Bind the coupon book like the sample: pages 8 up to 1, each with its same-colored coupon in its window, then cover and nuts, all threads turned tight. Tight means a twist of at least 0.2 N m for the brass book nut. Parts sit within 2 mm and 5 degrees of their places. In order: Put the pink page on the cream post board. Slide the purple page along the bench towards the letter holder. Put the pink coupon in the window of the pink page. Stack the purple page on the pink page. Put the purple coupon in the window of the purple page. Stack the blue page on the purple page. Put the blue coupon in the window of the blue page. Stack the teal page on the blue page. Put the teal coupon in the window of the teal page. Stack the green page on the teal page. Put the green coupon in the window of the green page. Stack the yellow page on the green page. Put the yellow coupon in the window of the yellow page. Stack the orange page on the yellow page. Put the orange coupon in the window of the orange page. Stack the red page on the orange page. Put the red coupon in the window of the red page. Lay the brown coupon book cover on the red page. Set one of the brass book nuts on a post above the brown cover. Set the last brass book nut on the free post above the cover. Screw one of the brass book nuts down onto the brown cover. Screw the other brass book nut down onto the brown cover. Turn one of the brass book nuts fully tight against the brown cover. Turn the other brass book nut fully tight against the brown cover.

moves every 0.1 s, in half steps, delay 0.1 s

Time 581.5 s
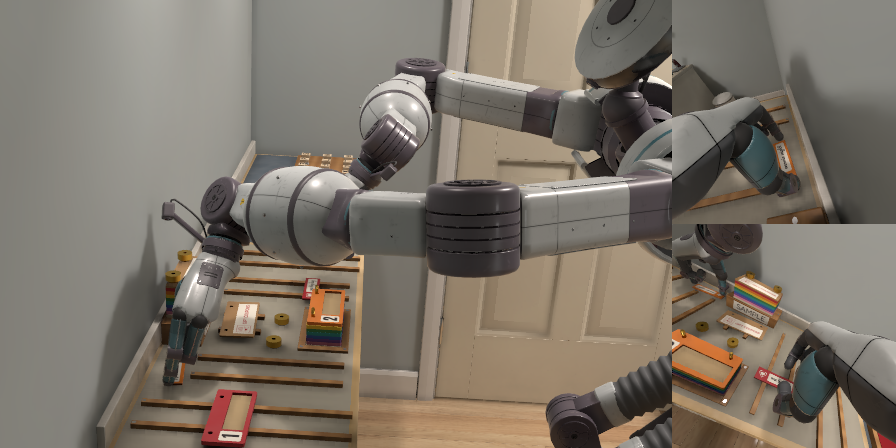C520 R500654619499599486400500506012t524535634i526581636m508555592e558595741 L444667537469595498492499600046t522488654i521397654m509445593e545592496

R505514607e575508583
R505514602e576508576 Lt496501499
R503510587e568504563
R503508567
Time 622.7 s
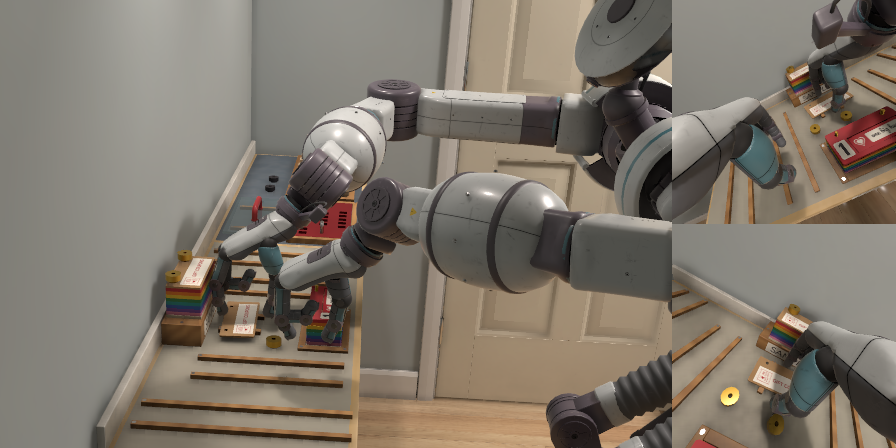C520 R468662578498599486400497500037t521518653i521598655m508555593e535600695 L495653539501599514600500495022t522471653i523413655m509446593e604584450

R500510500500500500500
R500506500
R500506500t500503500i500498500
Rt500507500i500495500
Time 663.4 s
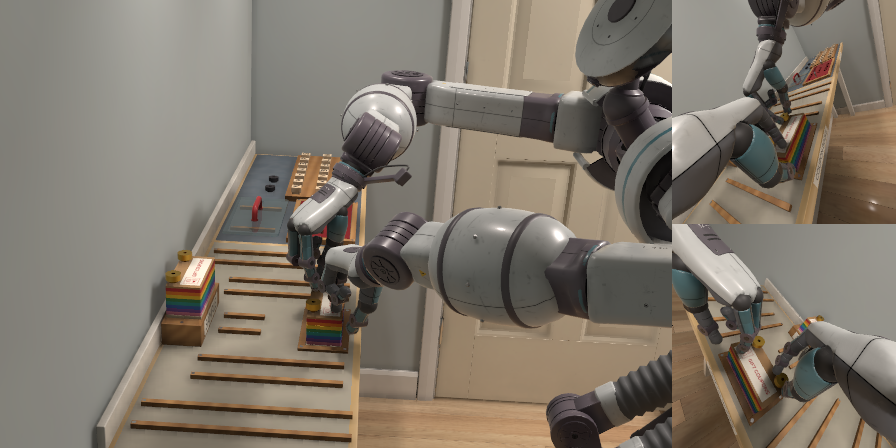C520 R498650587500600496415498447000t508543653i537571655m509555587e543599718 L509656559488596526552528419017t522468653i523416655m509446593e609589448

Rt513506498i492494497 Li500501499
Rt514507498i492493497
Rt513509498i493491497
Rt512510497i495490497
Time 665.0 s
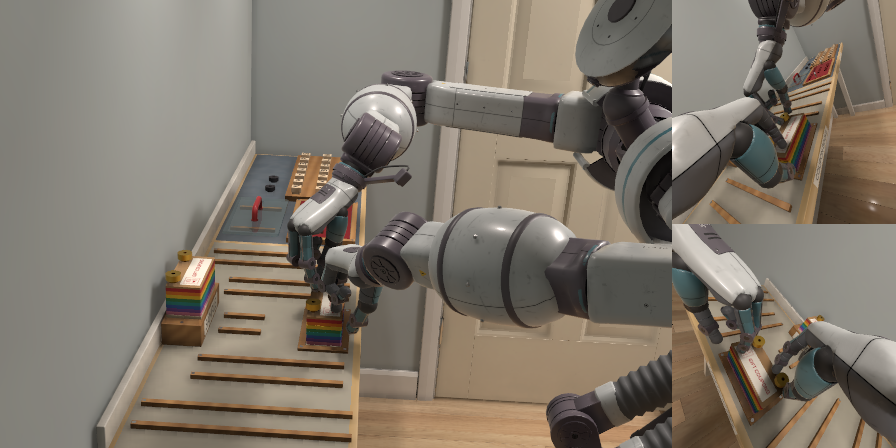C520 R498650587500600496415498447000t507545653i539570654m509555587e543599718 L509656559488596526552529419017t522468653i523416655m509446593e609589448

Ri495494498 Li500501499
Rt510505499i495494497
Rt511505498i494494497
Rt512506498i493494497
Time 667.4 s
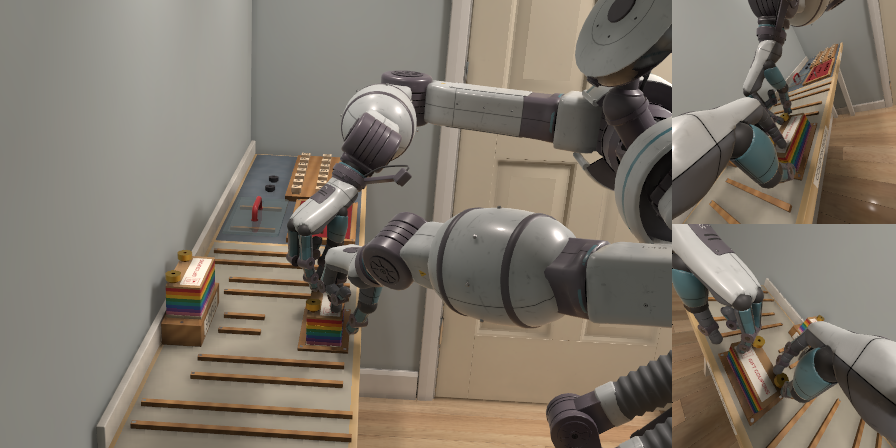C520 R498650587500600496415498447002t510542653i535573655m509555587e543599718 L509656559488596526552528419017t522468653i523416655m509446593e609589448

Rt513508498i492492497
Rt513509497i493491496
Rt511510497i496490497
Rt506500499i497500499
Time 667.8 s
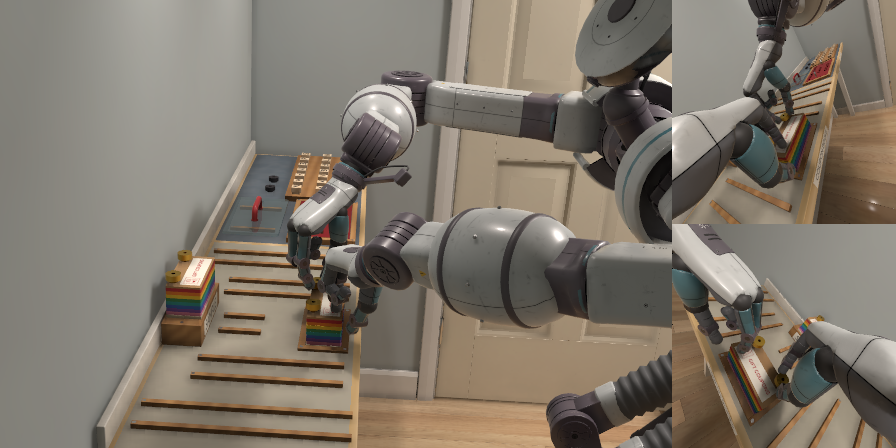C520 R498650587500600496415498447008t518538654i526577655m509555587e543599718 L509656559488596526552528419017t522468653i523416655m509446593e609589448

Rt503498500i499502500
Rt502495500i499504500
Rt499496500i501503500
Rt492498500i508501500
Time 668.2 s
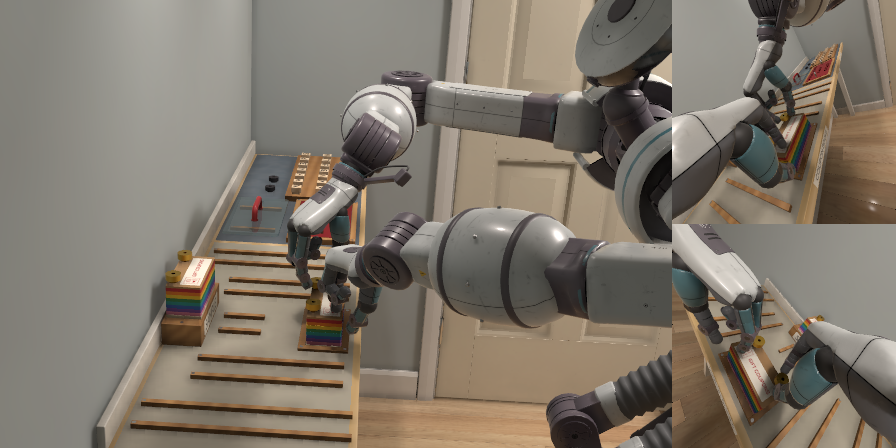C520 R498650587500600496415498447013t524534653i523580655m509555587e543599718 L509656559488596526552528419017t522468653i523416655m509446593e609589448

Rt484504500i514496500
Rt482508500i516492500
Rt488510499i511491499
Rt498510499i503491498
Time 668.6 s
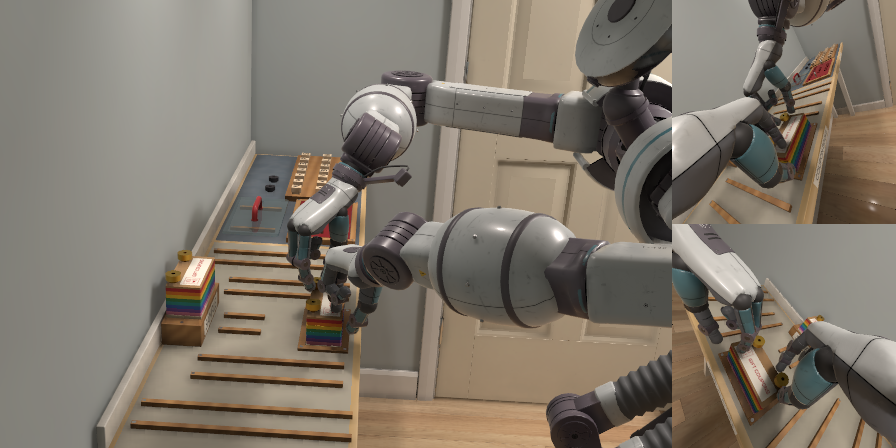C520 R498650587500600496415498447010t510536654i536578655m509555587e543599718 L509656559488596526552528419017t522468653i523416655m509446593e609589448

Rt506511499i496490498 Li500501500
Rt509511499i493489497
Rt509506500i494492498
Rt510506500i495493498
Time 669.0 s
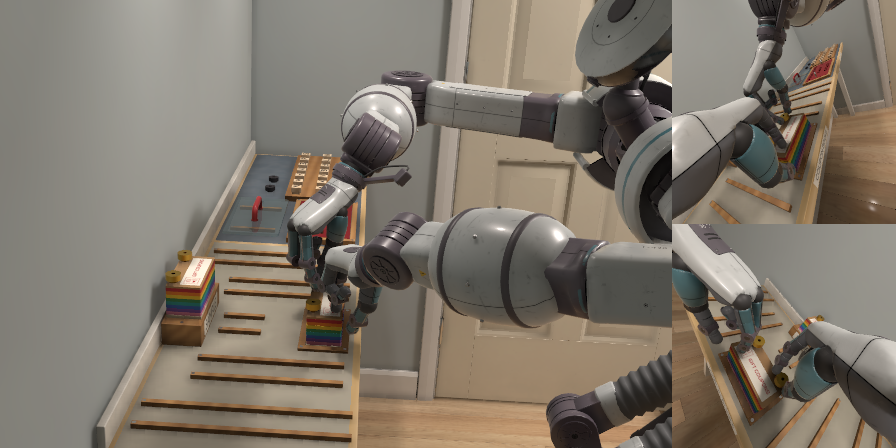C520 R498650587500600496415498447000t507544653i539570655m509555587e543599718 L509656559488596526552528419017t522468653i523416655m509446593e609589448

Rt511505499i495494497
Rt512505498i494494497
Rt513506498i493493497
Rt513507498i492493497
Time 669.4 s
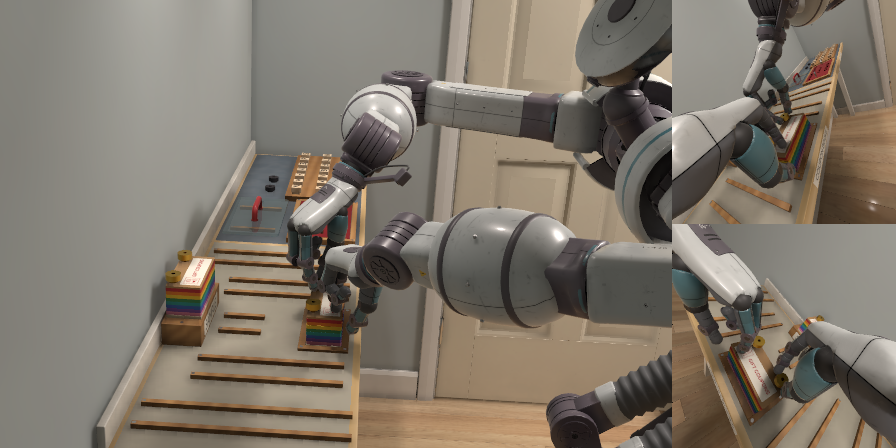C520 R498650587500600496415498447003t511541653i534574655m509555587e543599718 L509656559488596526552528419017t522468653i523416655m509446593e609589448

Rt513509497i493491496
Rt512510497i494490497
Ri497489497
Rt503499500i498501500
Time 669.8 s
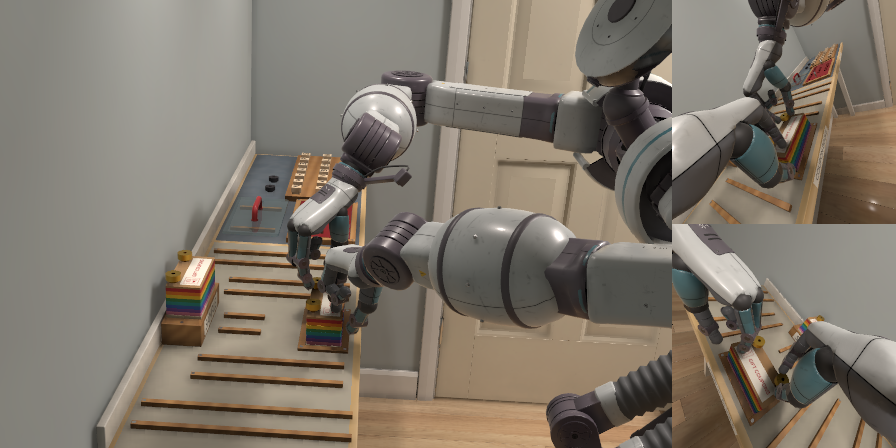C520 R498650587500600496415498447009t523537654i524577655m509555587e543599718 L509656559488596526552528419017t522468653i523416655m509446593e609589448

Rt500496500i499504500
Rt499496499
Rt494497499i505502499
Rt487501500i512498500
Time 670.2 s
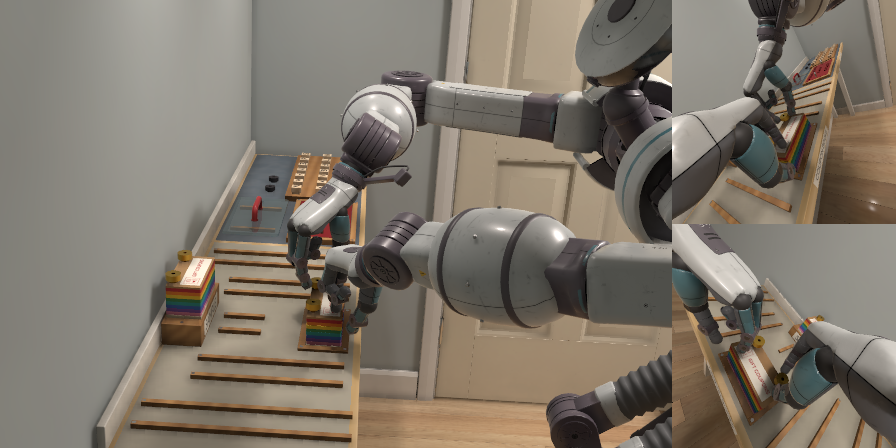C520 R498650587500600496415498447014t524534653i523581655m509555587e543599718 L509656559488596526552528419017t522468653i523416655m509446593e609589448

Rt482506500i516494500
R498502499t485509500i514492500
Rt494510500i506491499
Rt503511499i498490498
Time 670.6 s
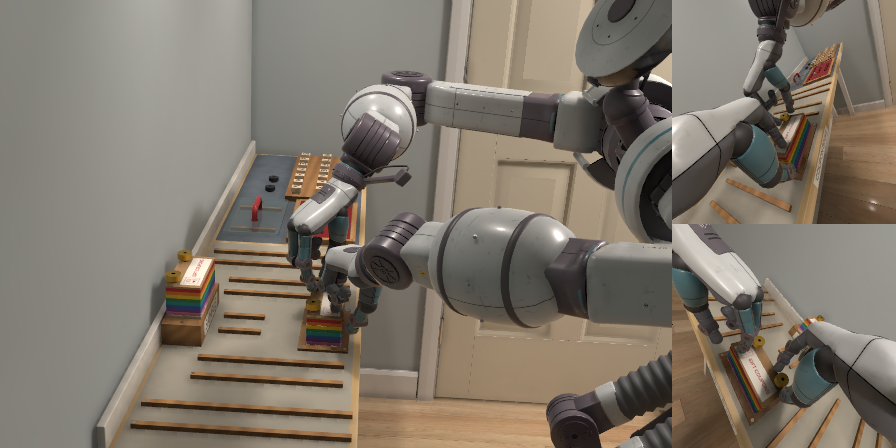C520 R498650587500600496415498447007t507538653i539576655m509555587e543599718 L509656559488596526552528419017t522468653i523416655m509446593e609589448

Rt509512499i494489497
Rt510507500
Ri495494498
Rt510505499
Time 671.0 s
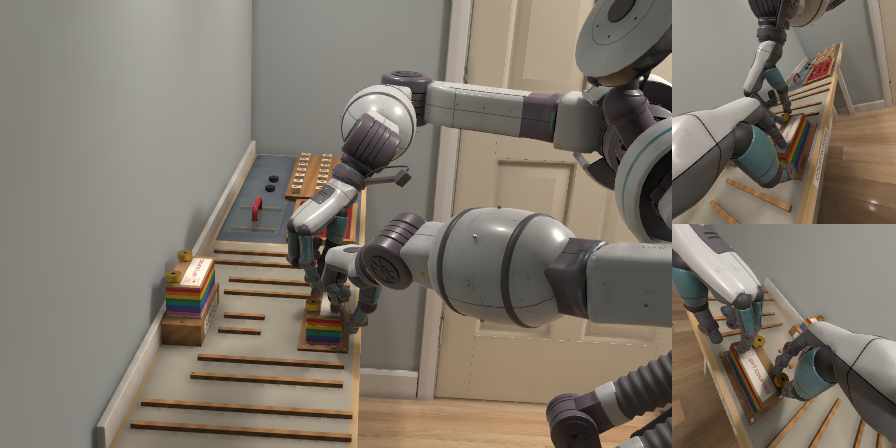C520 R498650587500600496415498447000t508544653i538569654m509555587e543599718 L509656559488596526552528419017t522468653i523416655m509446593e609589448

Rt511505498i494495497
Rt512506498i493495497
Rt512507498i492494497
Rt513508497i493493497
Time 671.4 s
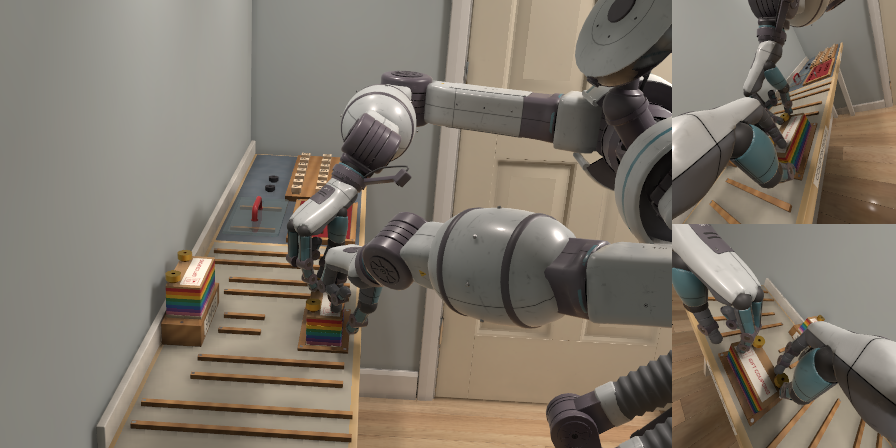C520 R498651587500600496415498447004t513540653i533574655m509555587e543599718 L509656559488596526552528419017t522468653i523416655m509446593e609589448

Rt512509497i494491497 Li500502499
Rt511511497
Rt505500500i497501500
Rt503497500i499503500
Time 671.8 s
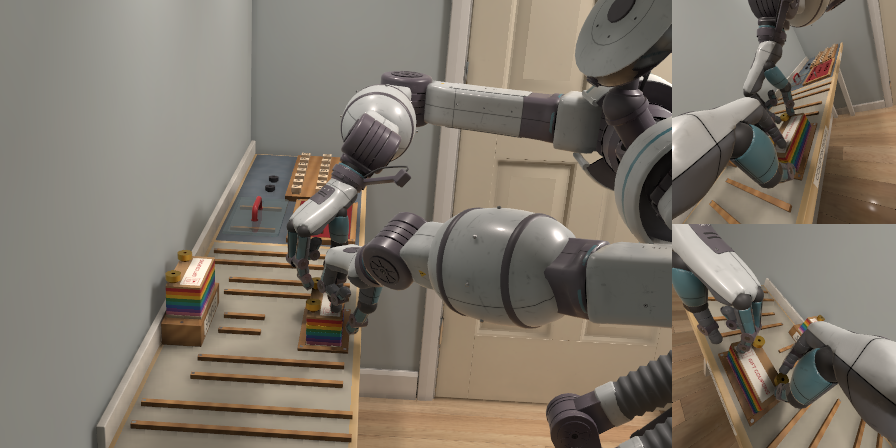C520 R498651587500600496415498447008t521537654i524576655m509555587e543599718 L509656559488596526552528419017t522468653i523416654m509446593e609589448

Rt502496500i499505500
Rt498497499i502503499
Rt490500500i509500500 Li500502500
Rt483505500i515496500
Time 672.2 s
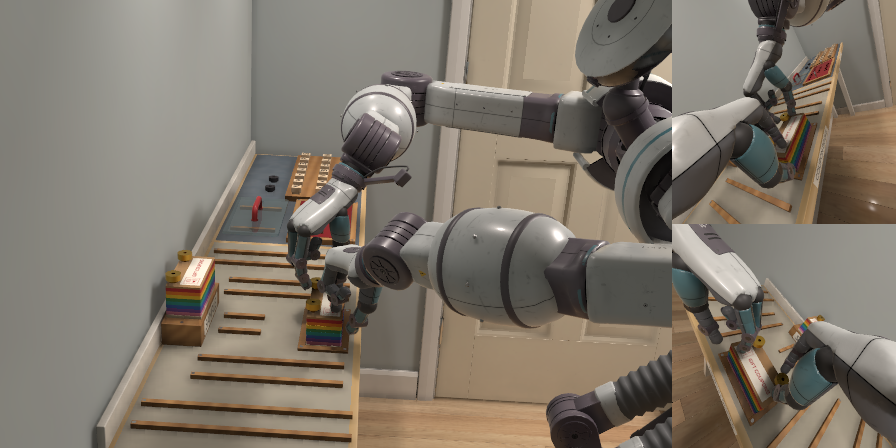C520 R498650587500600496415498447014t523533653i524581655m509555587e543599718 L509656559488596526552528419017t522468653i523416654m509446593e609589448

Rt483508500i516492500
Rt490509499i509491499
Rt500510499i501490499
Rt507511499i495489498 Li500502500
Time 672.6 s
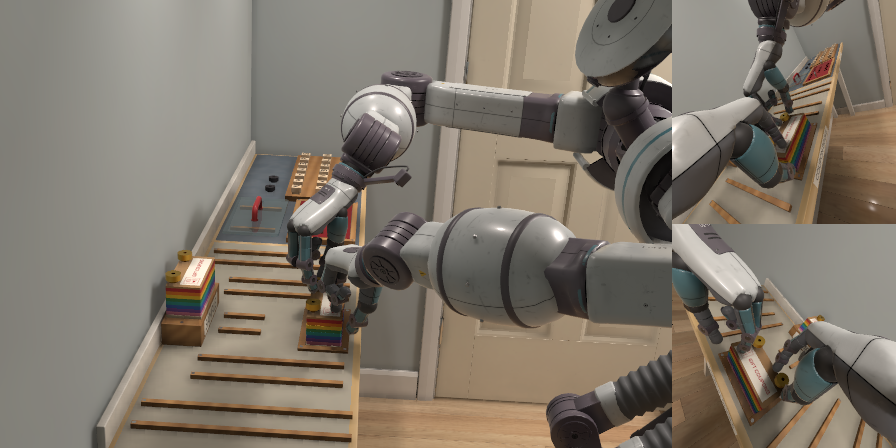C520 R498650587500600496415498447002t505541653i541573654m509555587e543599718 L509656559488596526552528419017t522468653i523416655m509446593e609589448

Rt509511499i494489497
Rt509507500i495493498
Rt510506499i495494497
Rt511505499i494494497
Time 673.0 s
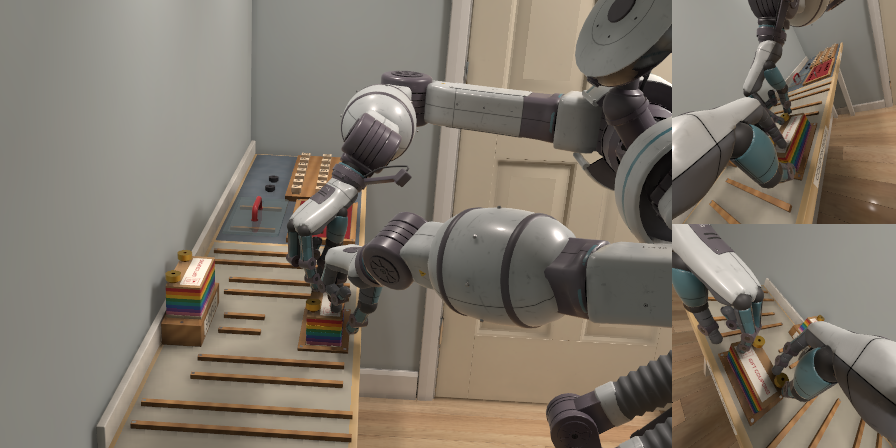C520 R498650587500600496415498447000t508544653i538570655m509555587e543599718 L509656559488596526552528419017t522468653i523416655m509446593e609589448

Rt512505498i493494497
Rt513506498i492494497
Rt513507498i492493497
Rt513509498i493492497
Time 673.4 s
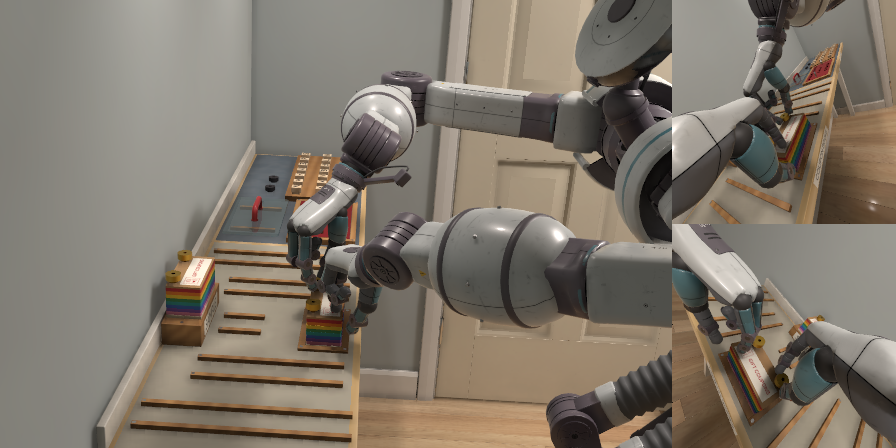C520 R498650587500600496415498447005t512540653i533574655m509555587e543599718 L509656559488596526552528419017t522468653i523416655m509446593e609589448

Rt512510497
Ri498490497
Rt504499499i498502500
Rt502496500i498505500
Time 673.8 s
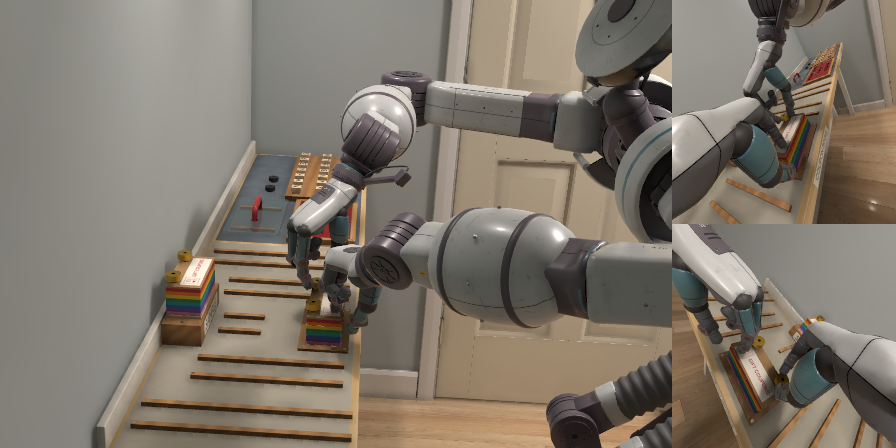C520 R498650587500600496415498447009t522537654i524577655m509555587e543599718 L509656559488596526552528419017t522468653i523416655m509446593e609589448

Rt500496500i500504500
Rt493498500i506502500
Rt486502500i513497500
Rt482507500i516493500
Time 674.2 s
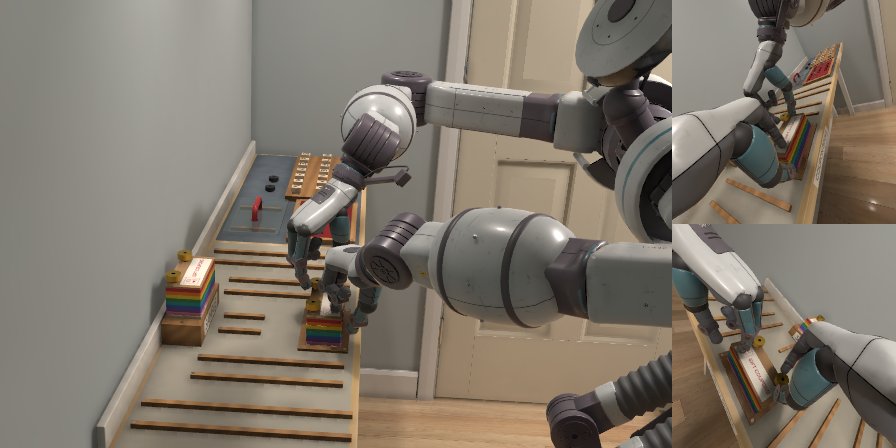C520 R498650587500600496415498447014t520533653i526581655m509555587e543599718 L509656559488596526552528419017t522468653i523416655m509446593e609589448

Rt487509499i513491499
Rt496510500i505491499 Li500502500
Rt505511499i497490498
Rt508511499i493489497
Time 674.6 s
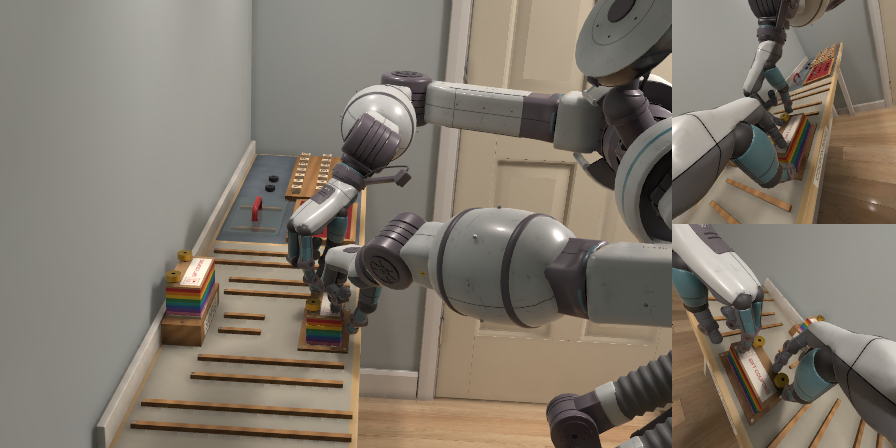C520 R498650587500600496415498447002t505541653i541572655m509555587e543599718 L509656559488596526552528419017t522468653i523416655m509446593e609589448

Rt509507500i494492498
Rt509506500i495493498
Rt511506499i495494497
Rt512506498i494494497
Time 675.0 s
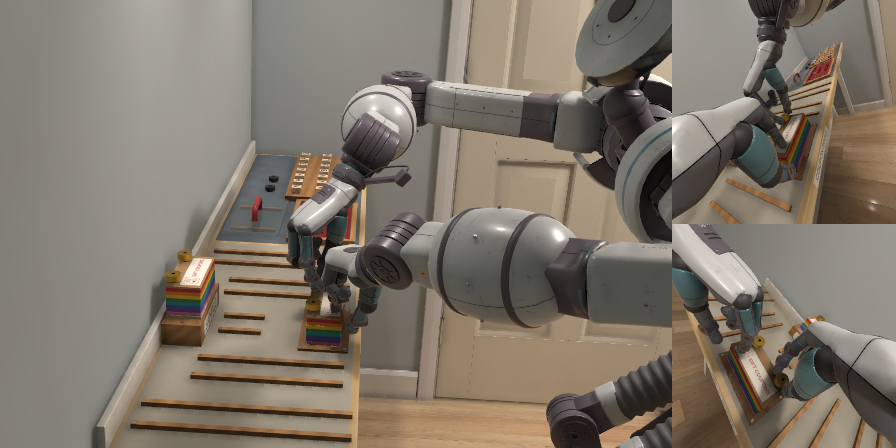C520 R498650587500600496415498447000t508543654i537570655m509555587e543599718 L509656559488596526552528419017t522468653i523416655m509446593e609589448

Rt513506498i493494497
Rt513507498i492493497
Rt513509497i492492496
Rt512510497
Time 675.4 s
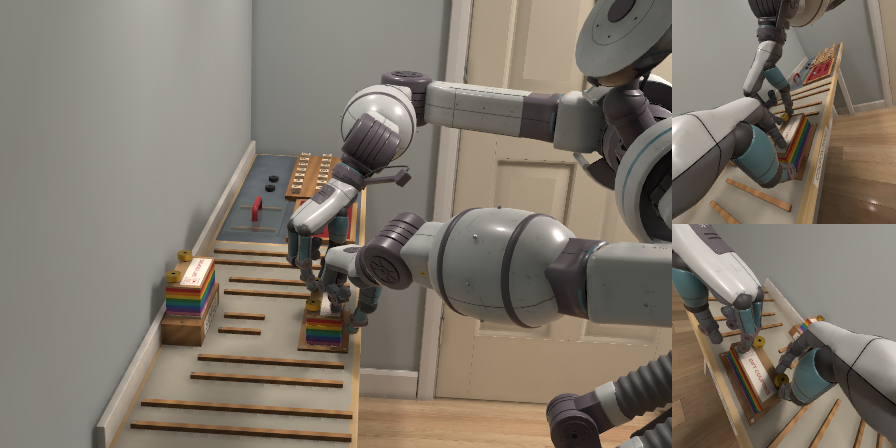C520 R498650587500600496415498447006t514538654i531575655m509555587e543599718 L509656559488596526552529419017t522468653i523416655m509446593e609589448

Rt510512497i497490497
Rt503500499i498500500
Rt501497499i499504500
Rt500496499i499504500
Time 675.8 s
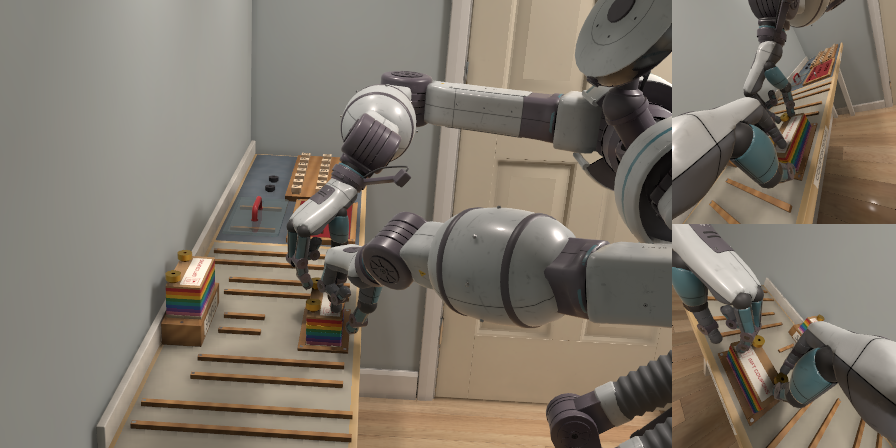C520 R498651588500600496415498447010t524536654i523578655m509555587e543599718 L509656559488596526552528419017t522468653i523417655m509446593e609589448

Rt496497500i504503500
Rt488500500i510499500
Rt483505500i516495500
Rt484509500i515492500
